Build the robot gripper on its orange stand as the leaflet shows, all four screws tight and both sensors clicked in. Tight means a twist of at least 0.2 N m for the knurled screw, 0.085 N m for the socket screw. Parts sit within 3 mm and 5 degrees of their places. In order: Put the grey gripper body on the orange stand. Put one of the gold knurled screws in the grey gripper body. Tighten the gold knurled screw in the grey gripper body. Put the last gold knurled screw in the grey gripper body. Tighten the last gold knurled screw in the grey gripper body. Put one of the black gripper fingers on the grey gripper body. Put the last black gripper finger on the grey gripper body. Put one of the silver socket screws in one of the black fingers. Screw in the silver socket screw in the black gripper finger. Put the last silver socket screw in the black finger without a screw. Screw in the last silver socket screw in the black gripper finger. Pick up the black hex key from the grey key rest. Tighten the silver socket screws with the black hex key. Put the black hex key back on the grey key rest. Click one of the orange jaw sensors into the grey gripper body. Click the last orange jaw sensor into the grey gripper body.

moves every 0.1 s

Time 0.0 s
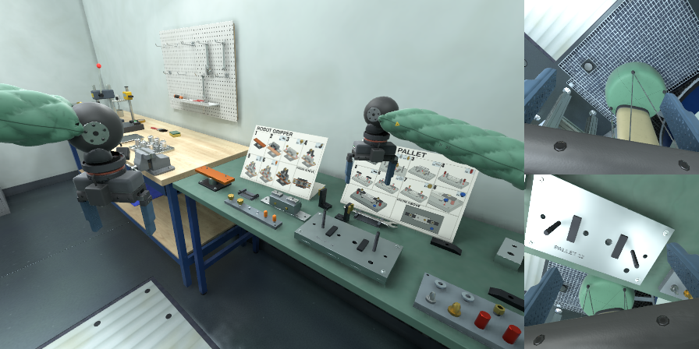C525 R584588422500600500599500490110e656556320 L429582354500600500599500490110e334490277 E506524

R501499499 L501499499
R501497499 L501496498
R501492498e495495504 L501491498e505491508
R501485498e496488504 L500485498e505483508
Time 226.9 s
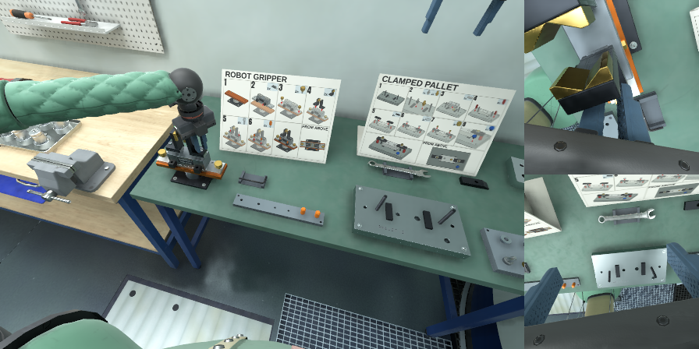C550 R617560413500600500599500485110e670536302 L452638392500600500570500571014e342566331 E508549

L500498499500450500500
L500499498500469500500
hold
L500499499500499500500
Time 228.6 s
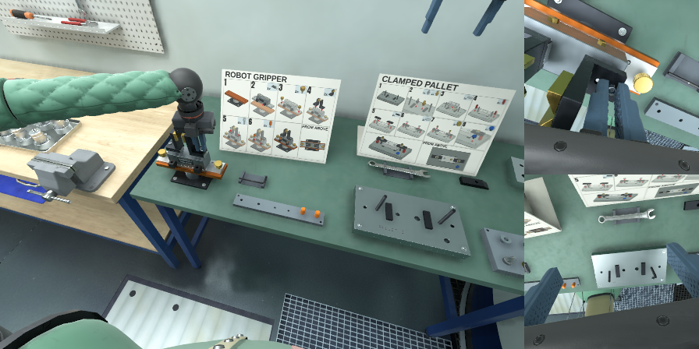C550 R617560413500600500599500485110e670536302 L452638392500600500599500485009e342565331 E508549

L500499499500553500500
L500499499500553500500
L500499499500552500500e505497506
L500499499500552500500
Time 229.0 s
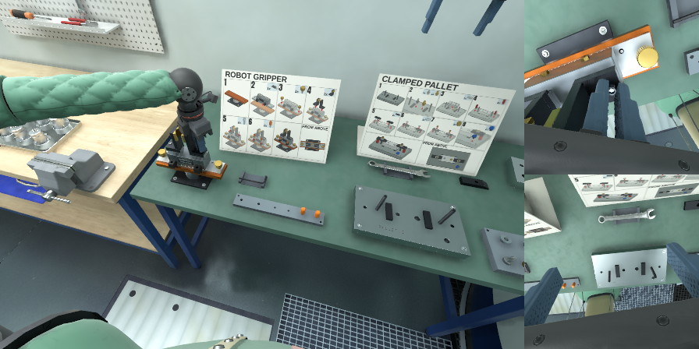C550 R617560413500600500599500485110e670536302 L452638392500600500558500418009e342562332 E508549

L500499499500552500500
L500499499500552500500
L500499499500553499500e506498506
L500499499500552499500
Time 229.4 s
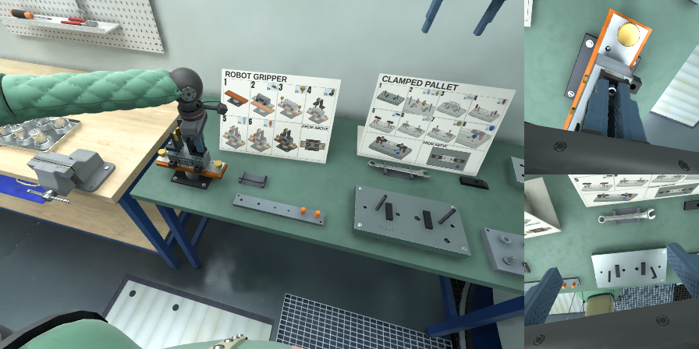C550 R617559413500600500599500485110e670535302 L452638392500600499482499402009e342561332 E508549

L500499499500552500500
L500499499501552500500e506499506
L500499499501553500500
L500499499500553500500e505497506
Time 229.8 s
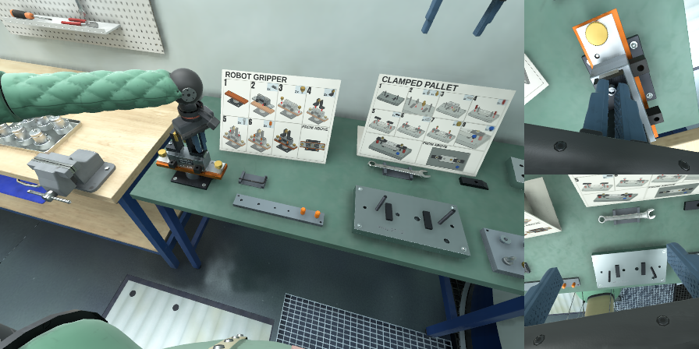C550 R617560413500600500599500485110e670536302 L452638392500600500418500443009e342560332 E508549

L500499499500553500500
L500499499500553500500
L500499499500553500500e504498505
L500499499500553500500
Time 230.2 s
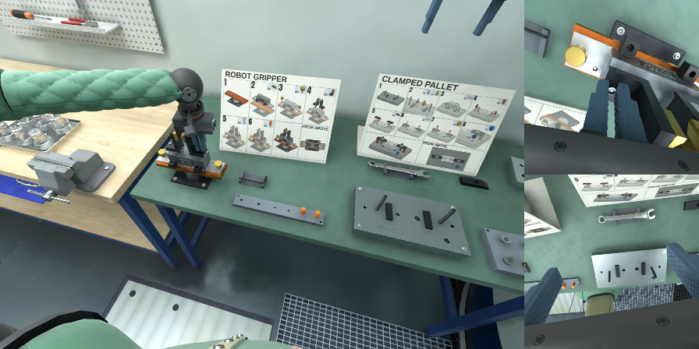C550 R617560413500600500599500485110e670536302 L452638392500600500402500521009e343559333 E508549

L500499499500552500500
L500499499500549500500e504498505
L500499499500530499500
L500499499500510500500
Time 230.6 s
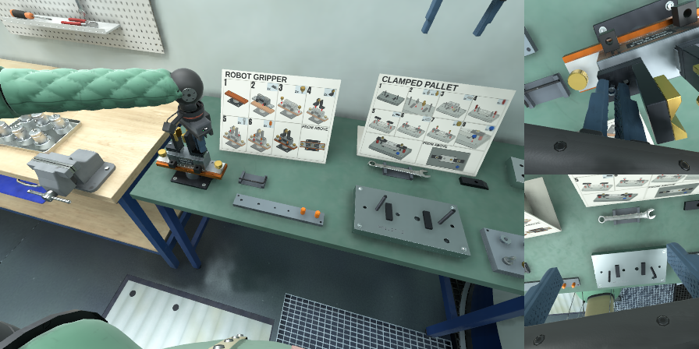C550 R617560413500600500599500485110e670536302 L452638392500600500434500576009e343557333 E508549

hold
L500499499500500500500
hold
L500499499500500500515
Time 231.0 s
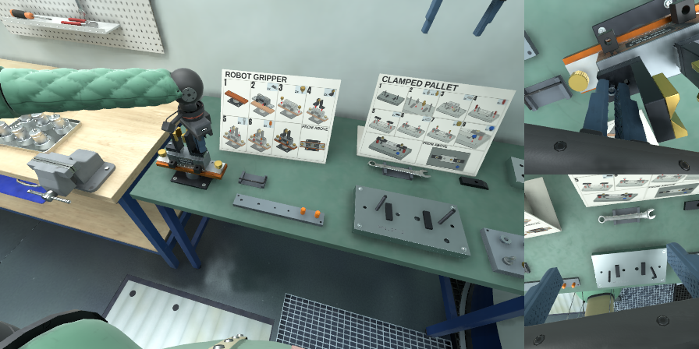C550 R617560413500600500599500485110e670536302 L452638392500600500436500577009e343557333 E508549

L500499499500500500505
hold
hold
L500498499500496500500
